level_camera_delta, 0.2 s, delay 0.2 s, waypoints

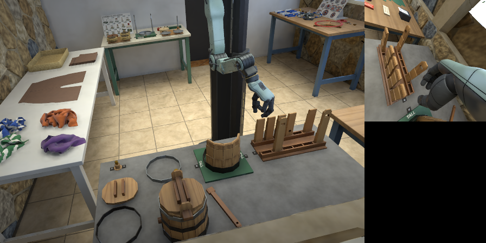R 335 691 1066, -12 99 0, 74 9 -67, 28, tips 19 33 149, 30 79 150, 8 79 150, -13 48 80. Base. Camera 935, -4 56 83, 100 8 0

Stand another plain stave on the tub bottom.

R577506534497542491501t500500500i501500500m500500500r500500500
